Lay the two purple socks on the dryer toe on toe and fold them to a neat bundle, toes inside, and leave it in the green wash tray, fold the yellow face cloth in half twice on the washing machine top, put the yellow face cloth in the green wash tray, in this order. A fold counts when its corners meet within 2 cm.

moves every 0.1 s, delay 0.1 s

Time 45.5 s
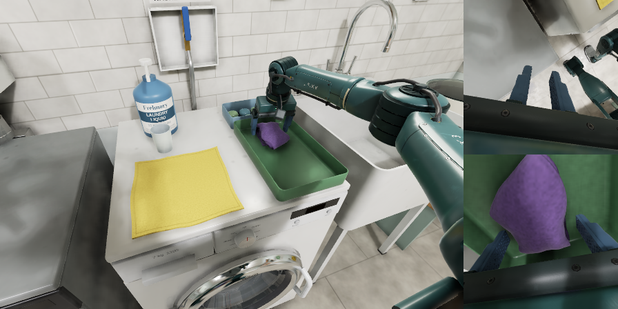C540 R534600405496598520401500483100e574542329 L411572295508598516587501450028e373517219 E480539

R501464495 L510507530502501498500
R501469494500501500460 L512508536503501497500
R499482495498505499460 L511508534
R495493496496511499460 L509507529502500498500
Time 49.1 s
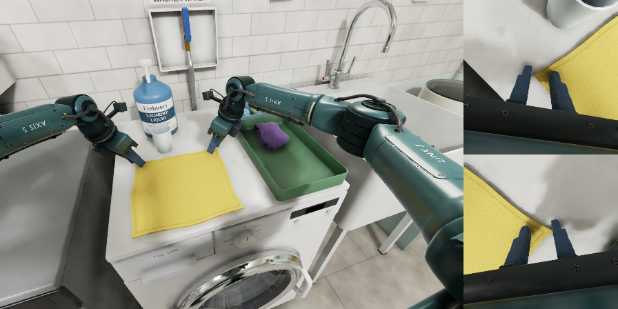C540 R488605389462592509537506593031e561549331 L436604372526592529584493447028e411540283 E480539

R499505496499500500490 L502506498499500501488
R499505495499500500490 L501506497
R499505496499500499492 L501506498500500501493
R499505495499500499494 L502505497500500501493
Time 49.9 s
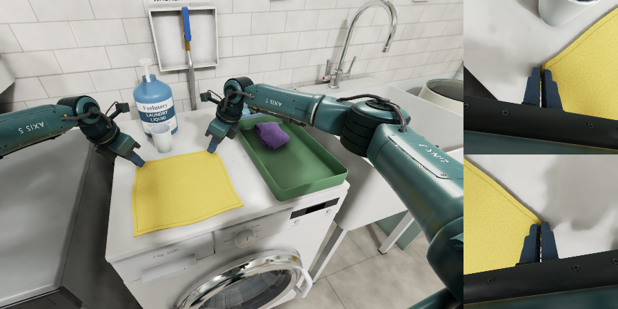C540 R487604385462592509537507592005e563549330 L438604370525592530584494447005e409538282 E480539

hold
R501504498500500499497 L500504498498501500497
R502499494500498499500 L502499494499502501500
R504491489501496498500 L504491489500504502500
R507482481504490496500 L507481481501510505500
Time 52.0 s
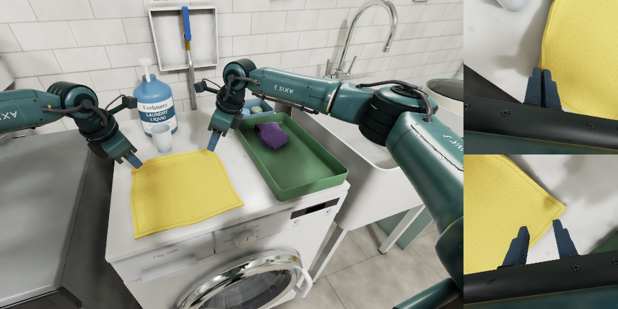C540 R489593378466594509523499597036e570543329 L443594357520594527568507427003e402526275 E480539

R490510521496511503500
R491514519496509503500
R494514514497507503500
R497510508498504502500
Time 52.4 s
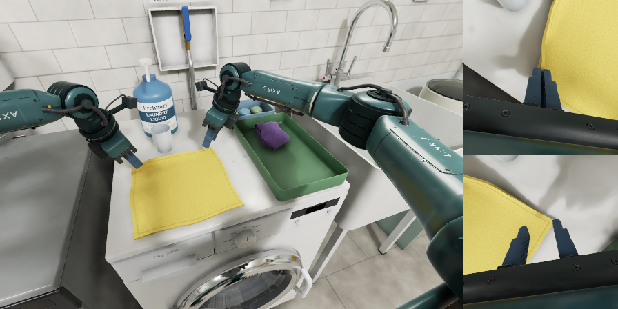C540 R485597386464593508535506593036e562545330 L443594357520594527568507427003e402526275 E480539

hold
hold
hold
hold
hold
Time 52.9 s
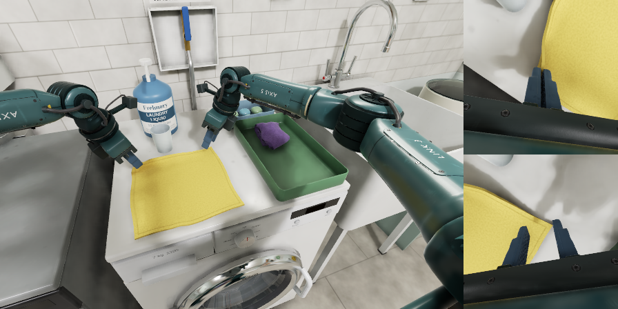C540 R485599387463592508538508592036e560547330 L443594357520594527568507427003e402526275 E480539

hold
R499500500
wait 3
R499503500
R499510500
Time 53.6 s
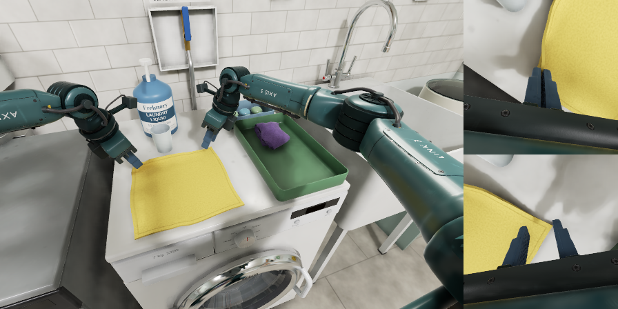C540 R485599387463592508538507592036e559547330 L443594357520594527568507427003e402526275 E480539

R499515500501500500500
R499516500
R500510500
R501504500
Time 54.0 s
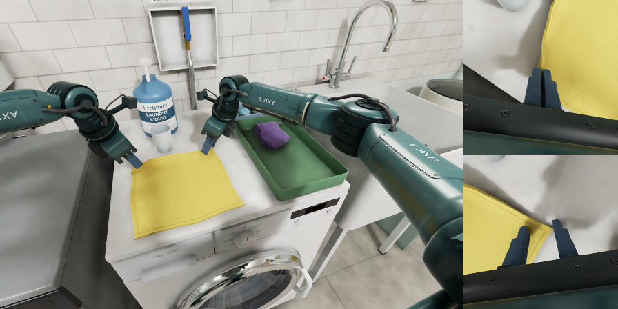C540 R484604387463592509538506592036e559549330 L443594357520594527568507427003e402526275 E480539

R500504499499500500490
R499504497
R498504494500500499490
R499504494500500499490
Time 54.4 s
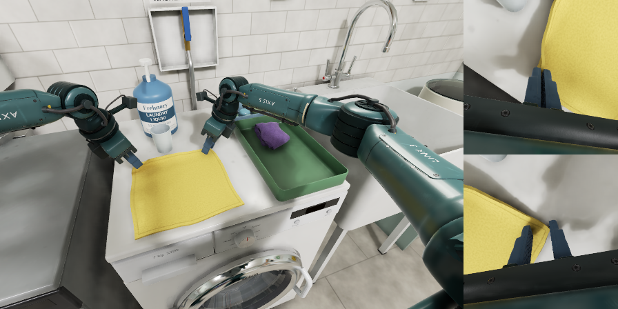C540 R484605387462592508537507592026e559550330 L443594357520594527568507427003e401527276 E480539

R498504493499500499490
R499504494499500499492
R499504495500500500493
R500505497
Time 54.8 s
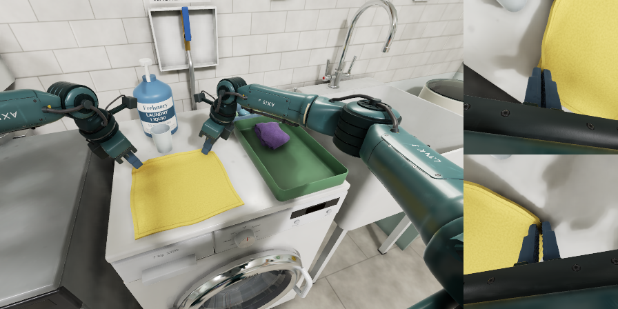C540 R483604384463592508537507593005e560549330 L443594357520594527568507427003e402527276 E480539

hold
hold
R500505499499500499497
hold
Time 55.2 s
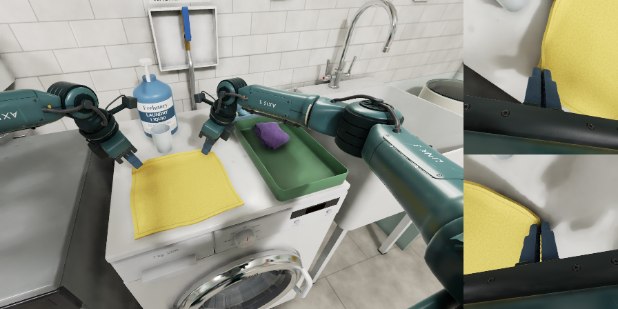C540 R483604384462592509538506592003e561550330 L443594357520594527568507427003e401527276 E480539

hold
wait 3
R503498495500498499500 L501497497500501501500
R506490489502496498500 L503493492501503502500
R510481481505490496500 L506490485502508504500
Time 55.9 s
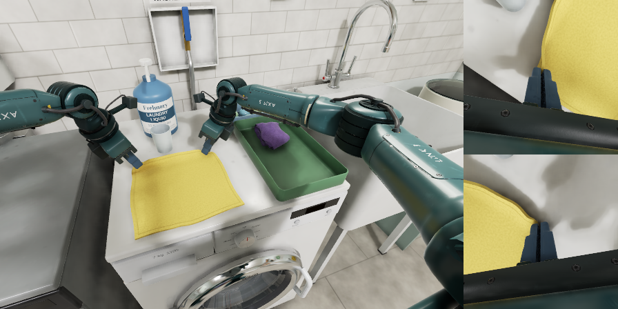C540 R483604383463592508537507593003e561549330 L443594357519594527568507427003e401526275 E480539

R512475474507484494500 L508489480503512506500
R513477470509480493500 L508491478505516507500
R514482470510477493500 L509494478506518508500
R515485469511476494500 L509496477506518508500
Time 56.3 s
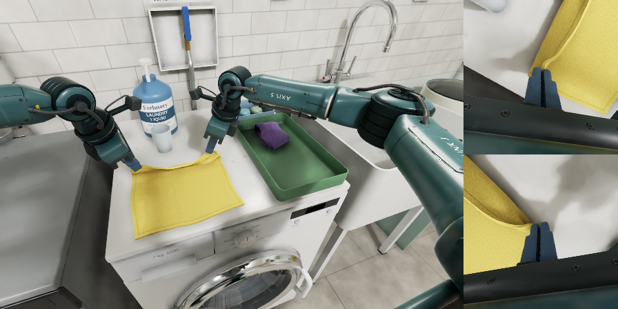C540 R487595373468594511517494598003e571544329 L446589349516594529554516417003e398521271 E480539

R516488468512476495500 L510498476507518507500
R516492467513476497500 L510500475508518507500
R515497468513476498500 L509501475509518506500
R516502468514476500500 L509504475509518506500e490494486
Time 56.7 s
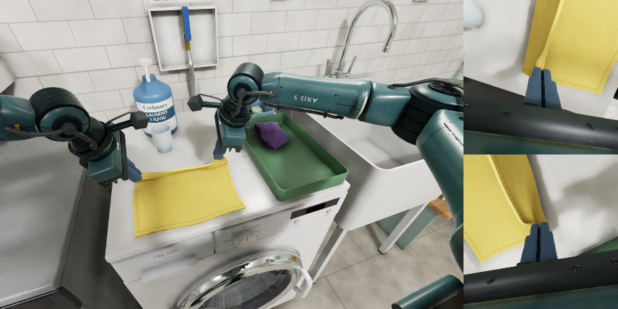C540 R494589359469593518480475595003e583541326 L450588339514592536527531409002e393517265 E480539

R516507468514477501500 L509508475509518505500e491498488
R516511468512478502500 L509511475509516504500e490502488
R515514469511481502500 L508513476508514503500
R513515476508486502500 L507512481506511502500
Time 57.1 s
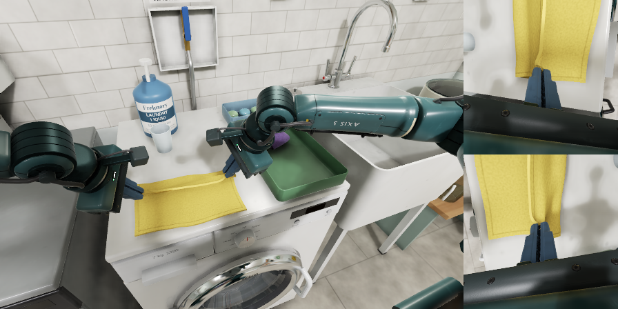C540 R501591345461588525451457575003e597542319 L454591327518588545500545411002e389516259 E480539

R509512483505491502500 L504510487504507501500
R504507492502495501500 L502506494502504500500
hold
hold
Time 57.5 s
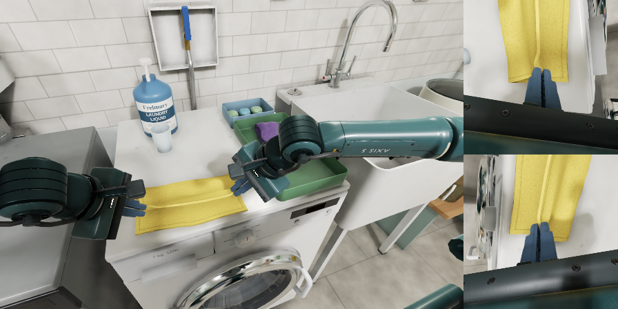C540 R505596337454585526441449563003e605545313 L456595322523585548489551415002e386519257 E480539

R501500500
L500500499
R501500499501500501500 L501500496501500501500
R502502499 L503501492502499501500
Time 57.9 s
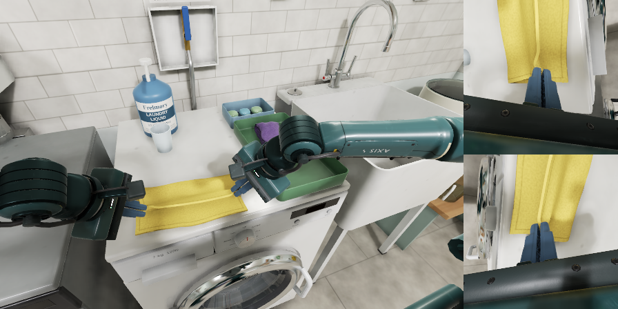C540 R505596337455585526441449563003e605545313 L457595321523585548489551415002e386519257 E480539

R504506498502501502500 L505506490503499500500
R505510497503501503500 L506510489504500500500
R504512497503500503500 L504512492504500500500
R503511497503500502518 L502511496503500500518
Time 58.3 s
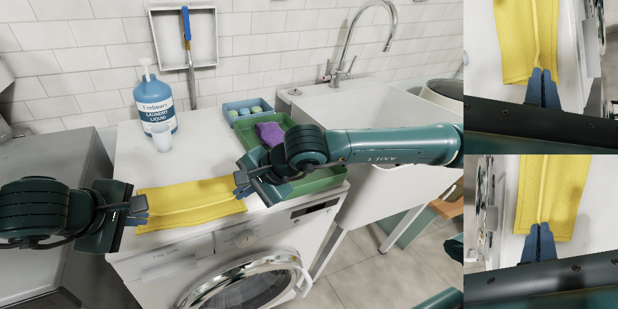C540 R506599336452583529443446562003e607546310 L458597317522583552489555417002e385522257 E480539

R502506498 L501506498
R502500498 L500501498
R502497498 L500498498
L500497498
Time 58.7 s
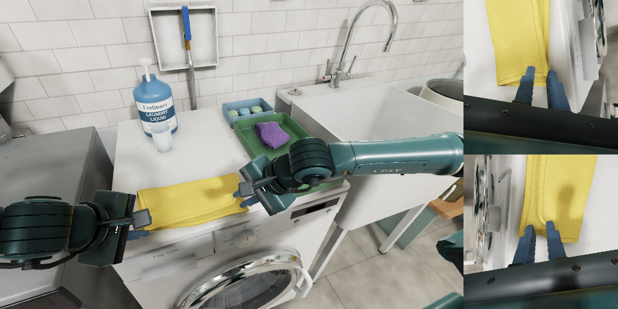C540 R507601335450581531444443560021e609547309 L459600316522581554489557419020e384525257 E480539

R500499499
hold
R500499500
hold
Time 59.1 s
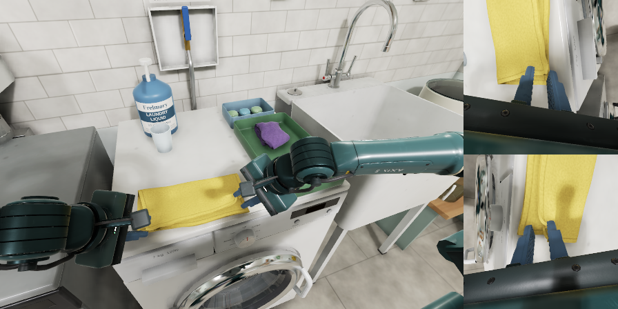C540 R508601334451581531444443560021e609547308 L459599315522581554489557419020e384525257 E480539

R501499500500500500508 L500499499500500500508e501496500
R503494497 L500493497e499493497
R505486495 L501487494e499490495
R506478492 L499478489500499500500e497485489
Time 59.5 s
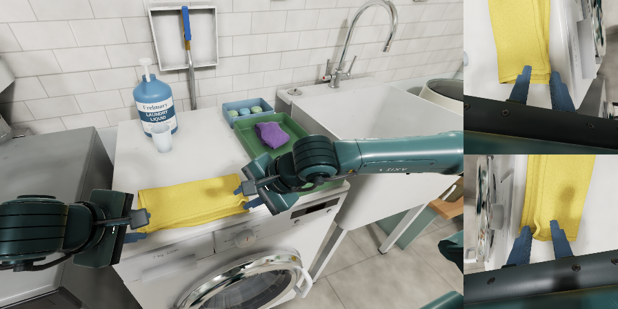C540 R508600334451581531444443560029e610546308 L459598315522581554489557419028e384524256 E480539

R504475490499498499517 L494472485499497500504e494480481
R491480491497494496500 L476473483495489500500e490480470
R477488494495489493500e474491526 L458479482490480500500e487485463
R467494495494484491500e461490534 L448485482486474498500e486491460
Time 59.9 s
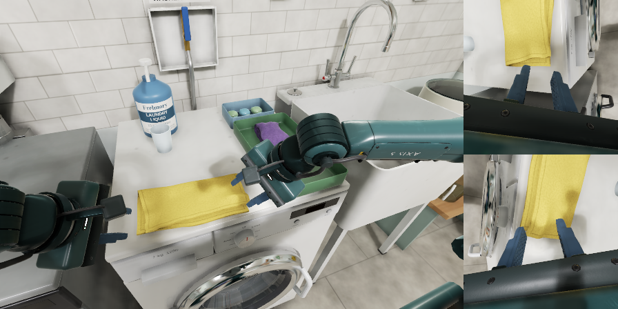C540 R507590330452584526438447558046e610543308 L452586308515584552499553415032e381516248 E480539

R464496494495482489500 L446489481485472497500e487497461
R461498493495480486500 L445491481485470495500e488503461
R459500494496478485500 L447492481486471494500e490507464
R459502496497474483500 L452491482487473494500
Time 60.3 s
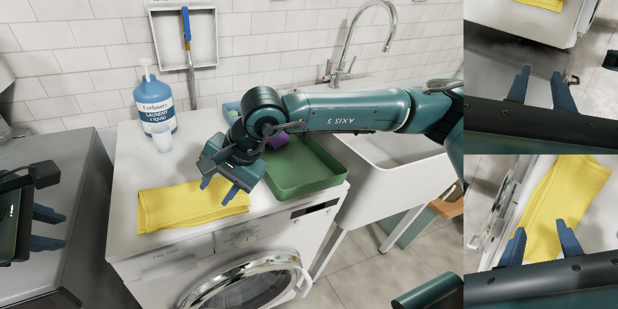C540 R491588327464593506416465541046e589539323 L429581300502593537538533414032e375515230 E480539

R461502498498471481500 L460490484490477494500
R463503499500470479500 L466490487492481494500
R463503500503470480500 L469492488493483494500
R460505500506470482500 L469491488494483494500
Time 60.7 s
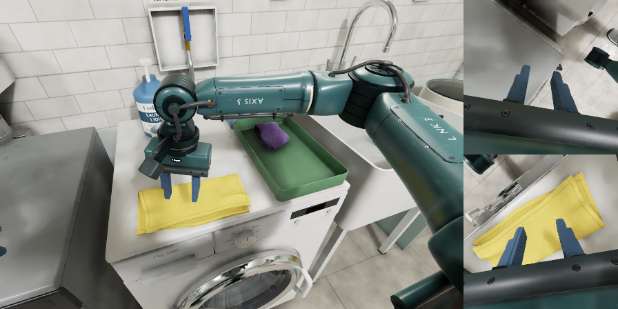C540 R476590326489599495401489507046e557535331 L414578294501597525564518425032e372519217 E480539

R458508500507474484500 L470491488494483494500
R460513497505484491500 L473492490495484494500
R466517495502493497500 L477493492496487494500
R477518495 L485495494497491496500
